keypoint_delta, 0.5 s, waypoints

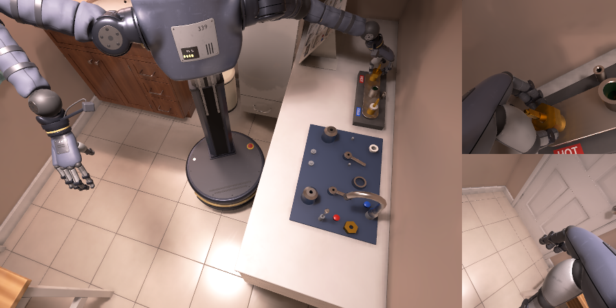R -495 689 351, 0 100 0, 21 0 -98, 96, tips 15 -12 123, 21 106 124, 4 106 125, -13 107 122, -28 104 102. L 603 923 919, 0 100 0, -99 0 14, 34, tips 22 -19 124, 24 -69 125, 6 -66 125, -10 -43 56, -22 -42 51. Base. Camera 1011, -7 87 48, 100 8 0

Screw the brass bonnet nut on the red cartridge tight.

R500500500t500500500 L500500499495500501505500499t500503500i500497500m500497500r500500499l500500500 B500500500
